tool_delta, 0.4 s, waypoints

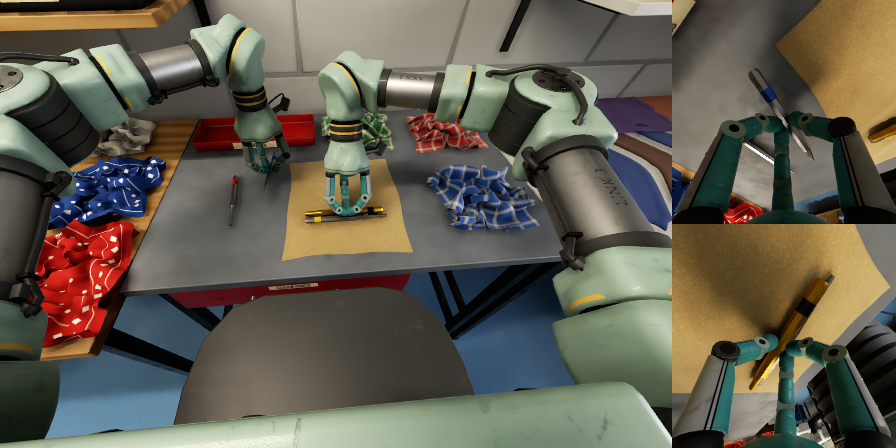R 24 407 362, 3 94 -34, 8 -34 -94, 8, tips 0 -17 146, 6 7 143, -6 7 143. L -160 383 475, 0 100 0, 100 0 -4, 6, tips 0 15 145, 6 -7 142, -6 -7 142. Base. Head -5 51. Camera 1212, 0 78 62, 100 0 0

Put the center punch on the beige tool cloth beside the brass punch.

R502500501500500500492t500514493i492492494m508492494 L500500500500500500494t500490495i493507495m507507495 B500500500
